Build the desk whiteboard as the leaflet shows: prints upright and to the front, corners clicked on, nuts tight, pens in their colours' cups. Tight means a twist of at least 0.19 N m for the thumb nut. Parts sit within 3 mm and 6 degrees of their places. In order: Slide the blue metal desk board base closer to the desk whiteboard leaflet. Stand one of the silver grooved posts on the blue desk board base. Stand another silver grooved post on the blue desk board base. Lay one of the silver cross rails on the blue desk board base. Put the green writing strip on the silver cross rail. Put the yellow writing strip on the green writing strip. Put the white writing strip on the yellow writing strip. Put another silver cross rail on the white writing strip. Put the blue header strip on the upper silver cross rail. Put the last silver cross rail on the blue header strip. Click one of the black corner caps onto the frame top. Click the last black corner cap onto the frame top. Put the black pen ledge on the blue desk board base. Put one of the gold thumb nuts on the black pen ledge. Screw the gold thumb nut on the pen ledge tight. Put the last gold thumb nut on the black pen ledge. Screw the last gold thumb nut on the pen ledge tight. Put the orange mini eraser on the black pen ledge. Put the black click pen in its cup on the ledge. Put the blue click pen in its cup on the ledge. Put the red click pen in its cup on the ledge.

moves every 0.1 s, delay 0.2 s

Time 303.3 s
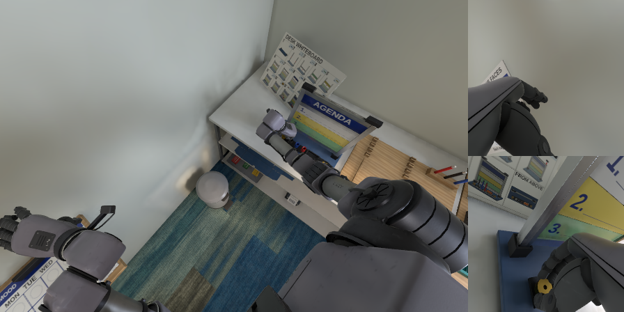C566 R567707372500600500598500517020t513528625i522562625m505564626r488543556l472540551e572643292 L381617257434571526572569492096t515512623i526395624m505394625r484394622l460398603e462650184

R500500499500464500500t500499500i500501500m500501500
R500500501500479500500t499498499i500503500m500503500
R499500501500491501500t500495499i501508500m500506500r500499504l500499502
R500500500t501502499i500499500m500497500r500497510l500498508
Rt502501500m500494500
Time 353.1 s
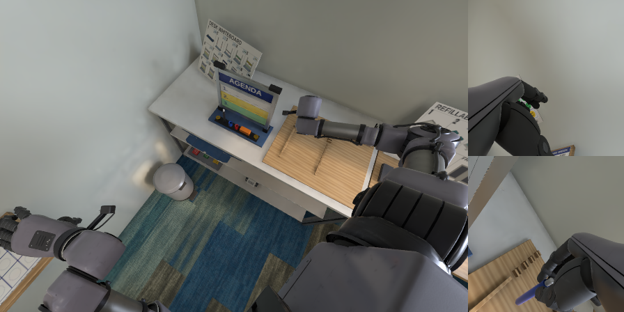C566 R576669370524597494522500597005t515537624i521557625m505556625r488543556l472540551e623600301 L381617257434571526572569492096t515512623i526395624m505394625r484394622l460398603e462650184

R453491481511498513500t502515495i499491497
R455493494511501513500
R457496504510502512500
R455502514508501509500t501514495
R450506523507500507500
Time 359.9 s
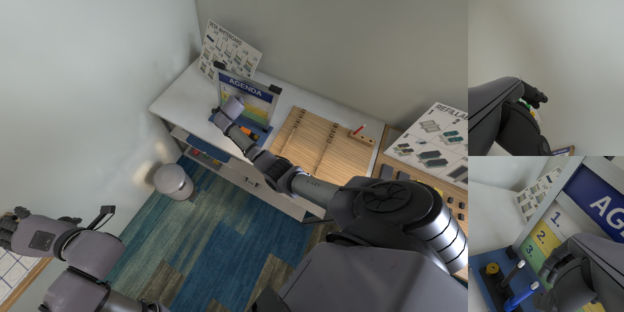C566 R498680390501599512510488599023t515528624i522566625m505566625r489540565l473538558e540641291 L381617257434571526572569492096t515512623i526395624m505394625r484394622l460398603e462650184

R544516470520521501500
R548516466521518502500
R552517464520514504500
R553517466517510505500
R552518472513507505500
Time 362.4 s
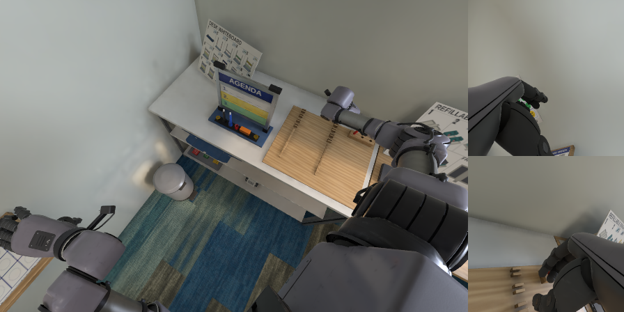C566 R636681382509599494596493528025t515527624i522567625m505567625r489540566l473537559e621603302 L381617257434571526572569492096t515512623i526395624m505394625r484394622l460398603e462650184

R555498489505515500500
R545507489506512502500
R531515491506508503500
R516524495
R505528498501501500500
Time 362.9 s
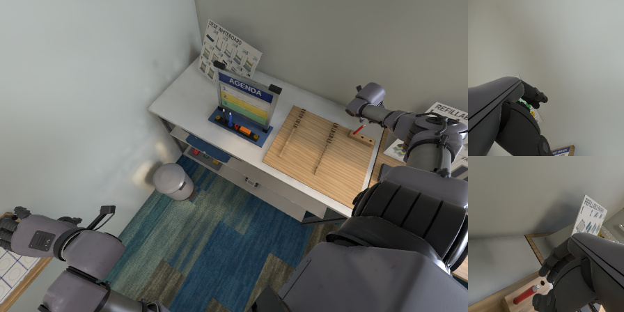C566 R666680377506600499600494501025t515527624i522567625m505567625r489540566l473537559e623597303 L381617257434571526572569492096t515512623i526395624m505394625r484394622l460398603e462650184

R498526499
R497517500
R499508501
hold
hold
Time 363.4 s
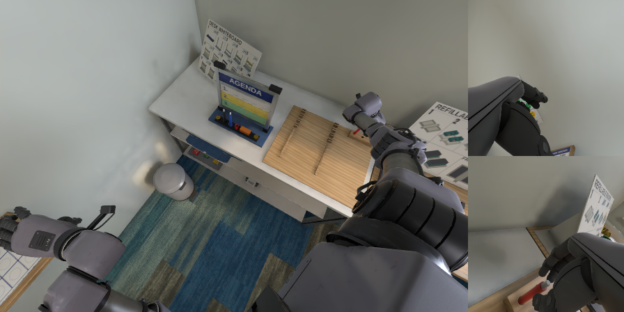C566 R667690376506600500600494500025t515527624i522567625m505567625r489540566l473537559e613612303 L381617257434571526572569492096t515512623i526395624m505394625r484394622l460398603e462650184

hold
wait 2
R499500500
hold
hold
Ri500499500m500499500
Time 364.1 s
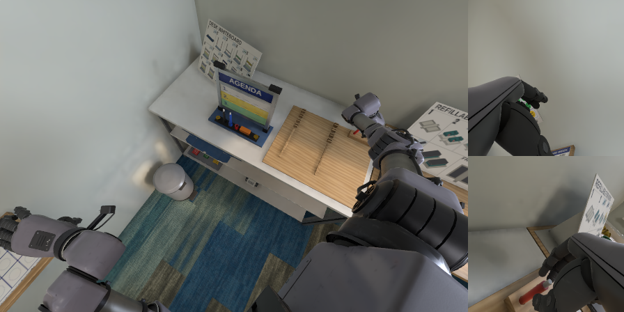C566 R667690376506600500600494500025t515527624i522567625m505567625r489540566l473537559e613612303 L381617257434571526572569492096t515512623i526395624m505394625r484394622l460398603e462650184

Rt500503500i500496500m500496500
Rt500504500i500495500m500495500
Ri500495500m500495500
Rt500504500i500495500m500495500
Ri500495500m500495500
Rt500503500i499495500m500495500
Rt500503500
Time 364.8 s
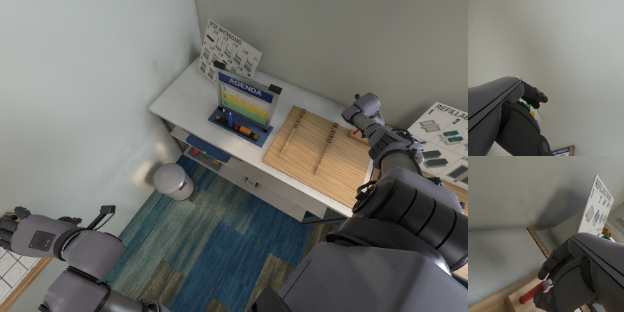C566 R667690376506600500600494500014t515532624i522561625m505560625r489540566l473537559e613612303 L381617257434571526572569492096t515512623i526395624m505394625r484394622l460398603e462650184

Rt500504500
Rt500502499i500498499m500499499
Rt502512496i499492497m500494497r500500498l500500498
Rt502518493i499489495m500491495r500500497
Ri499490496m500492496l500500497
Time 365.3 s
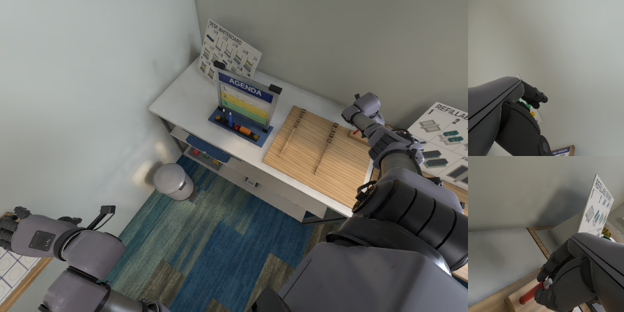C566 R667690376506600500600494500008t515534624i521557625m505556625r489540566l473537559e613612303 L381617257434571526572569492096t515512623i526395624m505394625r484394622l460398603e462650184

R501491500i499489496m500493497r500500497
R500479500r500500497l500500498
R493473502497498500500t503518493i499488496m500492497l500500498
R481474503494495500500t503520492i499487495m500492496r500500497l500500498
R463482505489491500500i499488495l500501498
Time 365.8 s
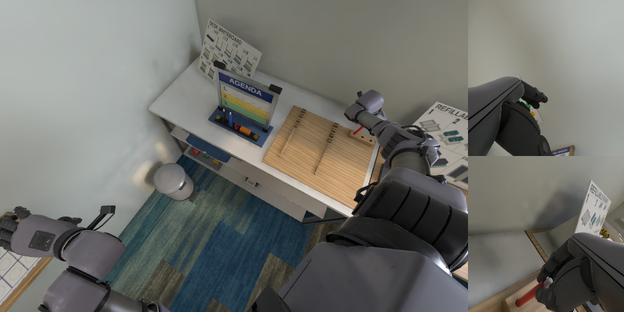C566 R667685376507600500600493500004t515536623i521556625m505554624r489540561l473537556e618607302 L381617257434571526572569492096t515512623i526395624m505394625r484394622l460398603e462650184

R448490505485487500500t502518493m500493496r500501497l500501498
R437497505485483500500t502516494i499489496m500494497l500501498
R436500503487482500500i499490496l500501498
R437503501490482500500t502515495m500495497r500501499
R437504499492481500500t502514495l500501499
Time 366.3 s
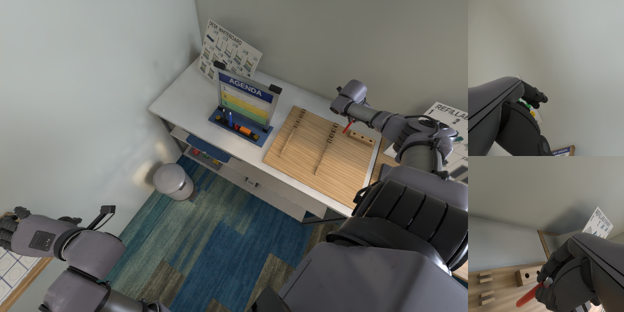C566 R643678378510598481597494524004t515536623i521556625m505553624r488541557l473539552e621599304 L381617257434571526571569492096t515512623i526395624m505394625r484394622l460398603e462650184

R437504496494481500500t502513496i499491497m500495498r500501499l500501499
R437504493496482501500r500501499
R438504490497482502500
R438503487499483502500m500496498
R439502485502485503500t502512496
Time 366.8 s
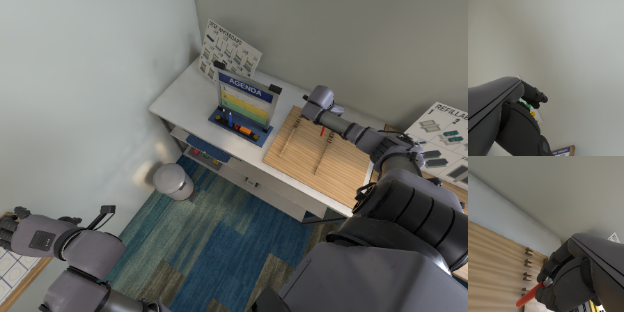C566 R610679376518595475583499555004t515536624i521556625m505554625r488543556l472540551e615613301 L381617257434571526572569492096t515512623i526395624m505394625r484394622l460398603e462650184

R440502482503486505500i499492497
R441500481505488507500t502511496m500497498
R442498482507490509500
R441495484508492511500
R441493486510493513500t501513496i499491497m500496498
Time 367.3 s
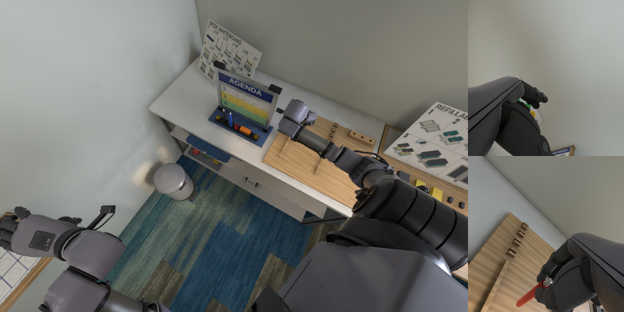C566 R574680366515598487565500576005t515536624i521556625m505554624r488543556l472540551e603632289 L381617257434571526572569492096t515512623i526395624m505394625r484394622l460398603e462650184

R442490492511495514500t502515495i499490496m500495498
R443489498512498514500
R442489507512500514500t502516495i499489496m500494498
R442490515511500512500t502515495
R447493522508500508500
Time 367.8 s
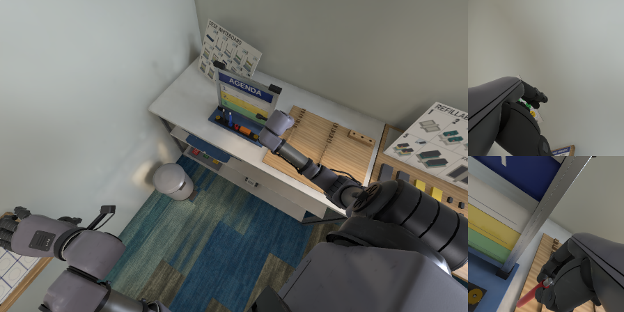C566 R542674364491599508559499580004t515536624i521556625m505554625r488543556l472540551e583645279 L381617257434571526571569492096t515512623i526395624m505394625r484394622l460398603e462650184

R449496526506500504500t502513496i499491497m500495498
R456499526504500501500t501510497i499492497m500497498
R464502523501499498500
R466506524498497494500t501509497i499493497
R463509527495495490500m500497499
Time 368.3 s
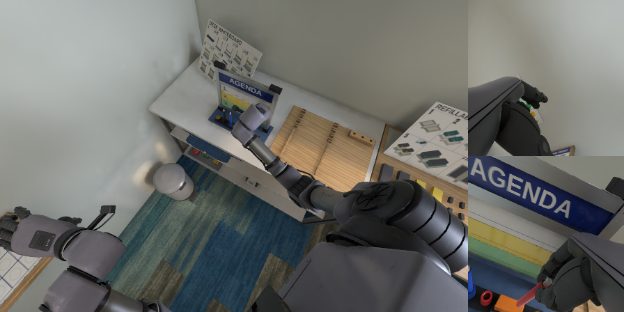C566 R517673377485598516559496581005t515535624i521556626m505554625r488543556l472540551e555647283 L381617257434571526571569492096t515512623i526395624m505394625r484394622l460398603e462650184

R464509525493495488500
R473507518493495489500t502511497i499492498
R487505509495496492500t502512496i499491497m500496498
R496502503
R500501500t501509497i499492497m500497498
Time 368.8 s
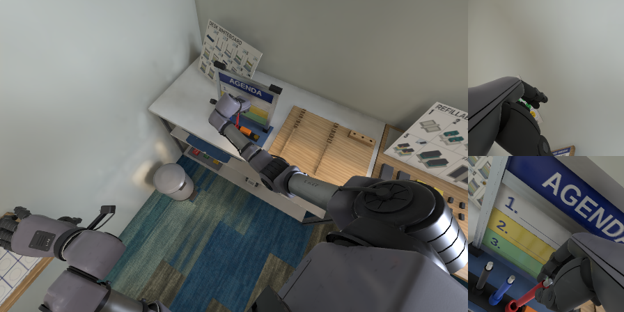C566 R502676387502600505551495586005t515535624i521556626m505554625r488543556l472540551e533637294 L381617257434571526571569492096t515512623i526395624m505394625r484394622l460398603e462650184

Rt501507498i500494498m500498499
Rm500499500
R501502500501500501500
R500504500502500501500
R500506499502500501500
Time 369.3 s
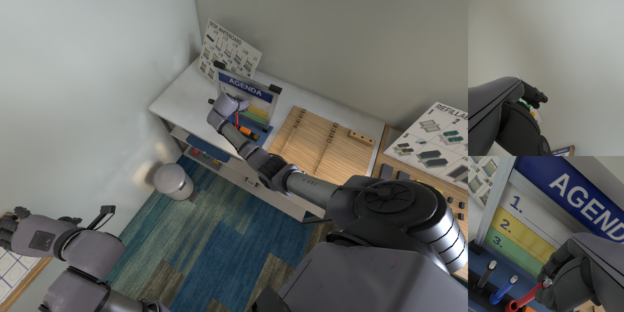C566 R502677387503600505551495586005t515535624i521556626m505554625r488543556l472540551e533637294 L381617257434571526572569492096t515512623i526395624m505394625r484394622l460398603e462650184

R500506499502500501500m500498499r500500501l500500501
R501506499t501507498
R500506499501500500500
R500505500501500500500
R500505500
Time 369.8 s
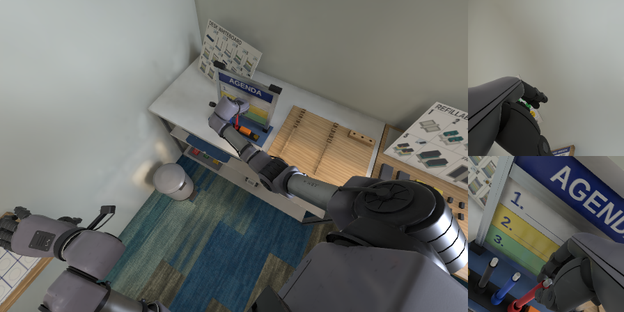C566 R502680387501600508551492586005t515535624i521556626m505554625r488543556l472540552e534638292 L381617257434571526572569492096t515512623i526395624m505394625r484394622l460398603e462650184

R500505500
R500506500
R500506500
R500505500
R500505500
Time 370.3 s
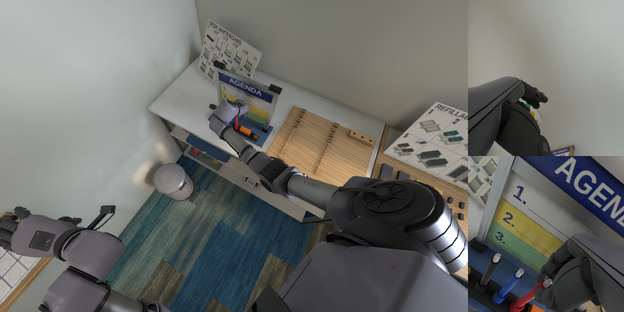C566 R502683387501600509551492586005t515535624i521556626m505554625r488543557l472540552e534639292 L381617257434571526572569492096t515512623i526395624m505394625r484394622l460398603e462650184

R500505500
R500505500
R500505500
R500505500
R500505500
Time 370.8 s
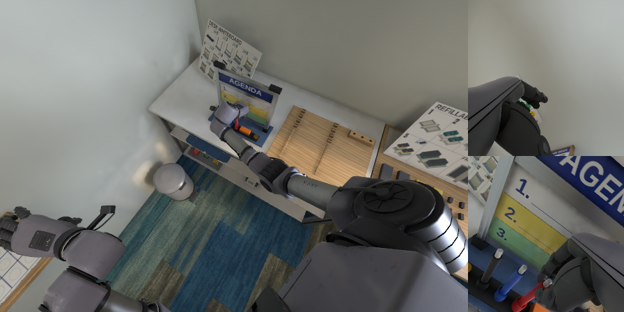C566 R502686387501600509551492586005t515535624i521556626m505554625r488543557l472540552e534639292 L381617257434571526572569492096t515512623i526395624m505394625r484394622l460398603e462650184

R500504500
hold
R500500499t502509498i499493498m500498499
hold
hold
Rr500500499l500500499
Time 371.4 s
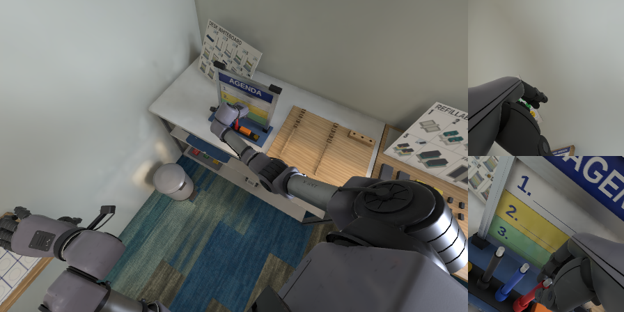C566 R502687387501600509551492586005t515535624i521556626m505554625r488543557l472540552e534639292 L381617257434571526572569492096t515512623i526395624m505394625r484394622l460398603e462650184

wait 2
Rt501505499i500496499m500499500
Rt500501500i500499500m500499500r500500501l500500501
Rt500499500i500501500m500501500
hold
Rt500499500i500501500m500502500
Rt500499500i500501500m500502500
Rt500495500i500505500m500505500
Ri501507499m500507500r500498504l500499503
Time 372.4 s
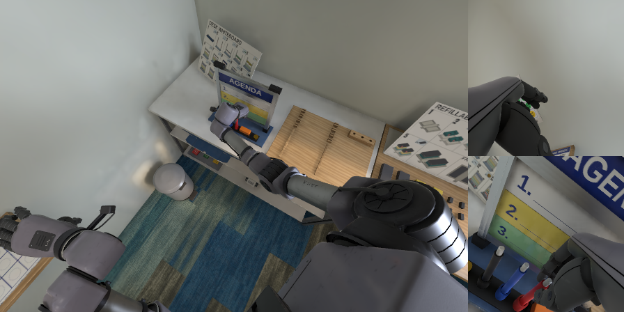C566 R502687387501600509551492586009t515533625i521558626m505556625r488543557l472540552e534639292 L381617257434571526572569492096t515512623i526395624m505394625r484394622l460398603e462650184

Rt500497500i500505499r500499505l500499504
Rt500501500i500502499r500499505l500499505
R500494501t501500500i500501500m500503500r500499505l500499504
R500484500t500499500i500502500m500503500r500499504l500499504
R498476498t500498500m500503500r500499503
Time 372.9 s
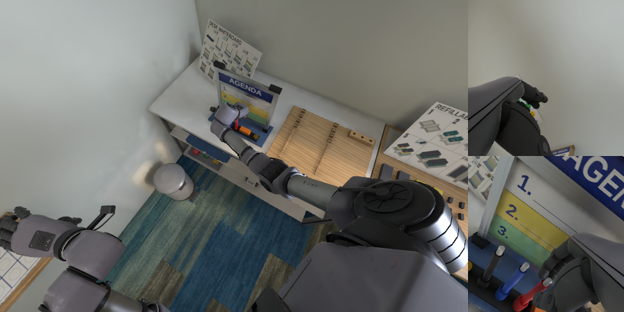C566 R502687386501600508551492586019t515529625i522564625m505563625r488541562l473539556e534639292 L381617257434571526572569492096t515512623i526395624m505394625r484394622l460398603e462650184

R495474493t500497500i500503500m500503500
R491476487501500500500r500500501
R487478481t500496500i500504500m500504500
R484480475t500498500i500502500m500502500
R482479471t500495500i500504500m500505500
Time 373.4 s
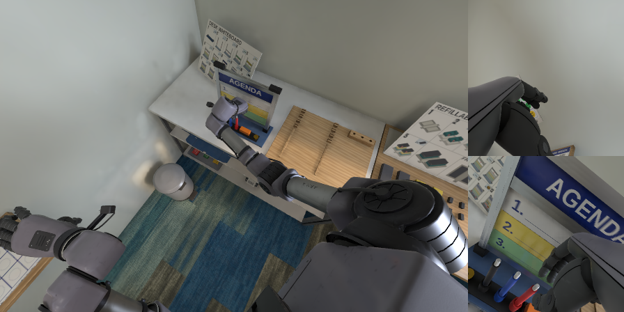C566 R499673382501600510551491586027t515526625i522568625m505568625r489540566l473538559e532640289 L381617257434571526572569492096t515512623i526395624m505394625r484394622l460398603e462650184

R483479471499500500500t500498500i500502500m500502500
R486482475t500495500i500504500m500504500
R490486481i500504500m500503500
hold
R499499498499500500500
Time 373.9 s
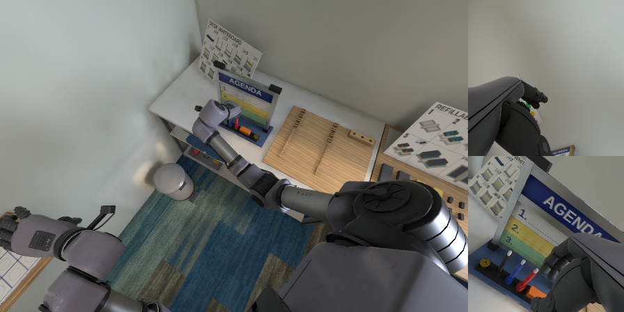C566 R491663368501600510551491586037t515521625i523573625m505573625r489540566l473538559e525641279 L381617257434571526572569492096t515512623i526395624m505394625r484394622l460398603e462650184

hold
hold
hold
hold
hold
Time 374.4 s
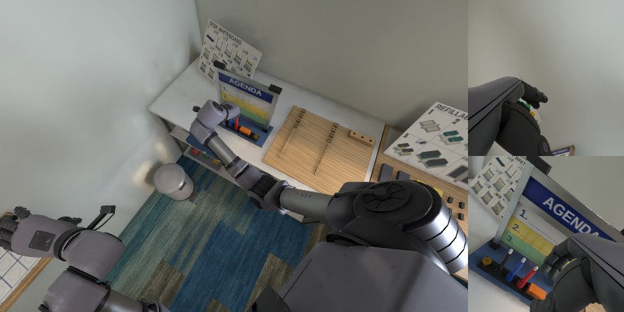C566 R491663367501600509551492586040t515520625i523575625m505574625r489540566l473538559e525641279 L381617257434571526572569492096t515512623i526395624m505394625r484394622l460398603e462650184

hold
hold
hold
hold
hold
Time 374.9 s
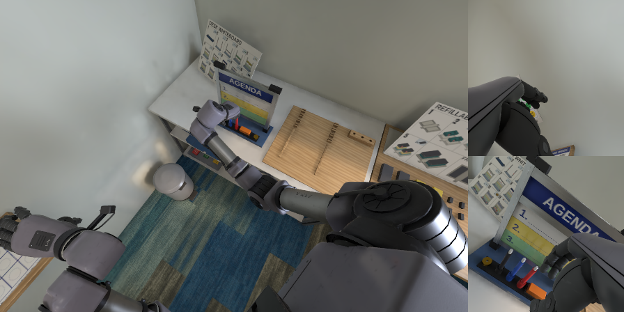C566 R491663367501600509551492586040t515520625i523575625m505574625r489540566l473538559e525641279 L381617257434571526572569492096t515512623i526395624m505394625r484394622l460398603e462650184

done
